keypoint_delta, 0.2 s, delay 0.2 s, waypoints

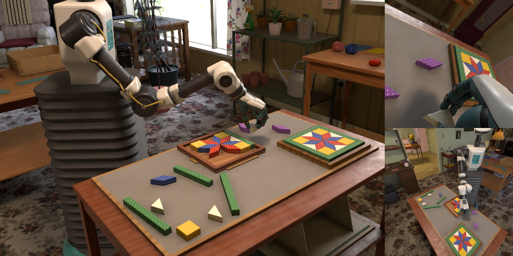R 192 569 1282, 1 100 0, 99 -1 16, 20, tips 15 29 124, 24 64 125, 6 64 125, -10 41 58, -22 41 53. Base. Camera 656, -2 41 91, 100 5 0

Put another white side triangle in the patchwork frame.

R416494455513500498482501503t501511497i499494498m500494498r500500499l500501498 B500500500
